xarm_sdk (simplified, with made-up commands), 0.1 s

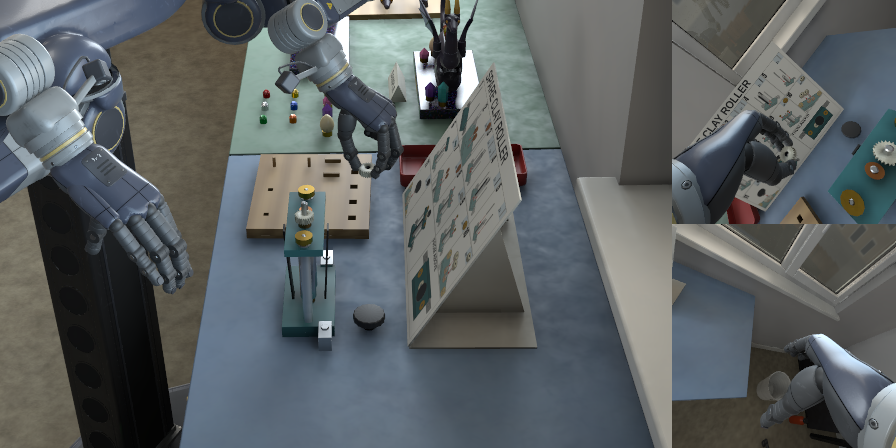R 362 -471 386, 0 0 -100, 100 0 0, 96, tips 15 -12 123, 21 106 124, 4 106 125, -13 107 122, -28 104 102. L 389 67 211, 0 1 -100, -100 -6 0, 19, tips 15 -29 124, 24 -62 126, 6 -63 125, -10 -43 56, -22 -42 51. Base. Camera 1014 -1256 1100, -38 73 -56, 90 44 -3
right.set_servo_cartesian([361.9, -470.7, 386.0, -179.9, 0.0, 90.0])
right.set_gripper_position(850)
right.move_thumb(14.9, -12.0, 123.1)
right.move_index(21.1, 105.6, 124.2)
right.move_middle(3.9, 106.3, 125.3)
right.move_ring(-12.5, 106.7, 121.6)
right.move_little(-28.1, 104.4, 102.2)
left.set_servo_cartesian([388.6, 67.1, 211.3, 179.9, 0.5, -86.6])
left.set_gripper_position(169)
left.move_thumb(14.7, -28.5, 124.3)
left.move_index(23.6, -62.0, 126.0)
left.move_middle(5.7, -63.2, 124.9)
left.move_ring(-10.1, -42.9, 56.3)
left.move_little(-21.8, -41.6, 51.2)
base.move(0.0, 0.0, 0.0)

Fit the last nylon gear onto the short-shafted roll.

right.set_servo_cartesian([361.7, -471.0, 386.1, -179.9, -0.1, 90.0])
left.set_servo_cartesian([359.9, 21.6, 208.7, 179.9, 0.6, -82.1])
left.set_gripper_position(39)
left.move_thumb(16.4, -39.8, 121.4)
left.move_index(22.4, -55.2, 123.9)
left.move_middle(5.7, -58.4, 123.2)
left.move_ring(-10.3, -42.6, 55.7)
left.move_little(-21.1, -40.9, 51.5)
base.move(-0.1, -0.1, 0.0)
